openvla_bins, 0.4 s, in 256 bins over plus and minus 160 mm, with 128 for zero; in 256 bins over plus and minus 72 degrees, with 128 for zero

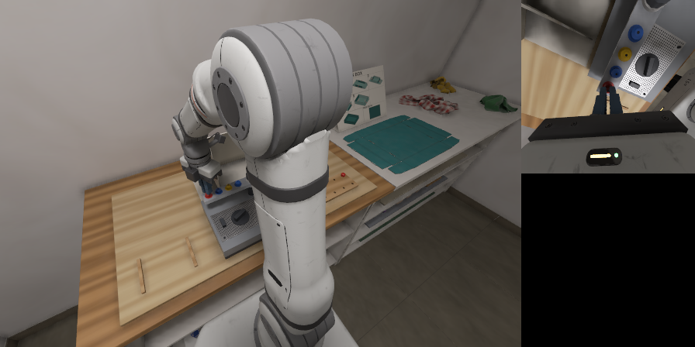R -169 50 660, 0 72 69, 86 36 -37, 5. Base. Camera 660, 0 -73 -69

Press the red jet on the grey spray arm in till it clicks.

127 138 136 131 132 124 18 128 128 128
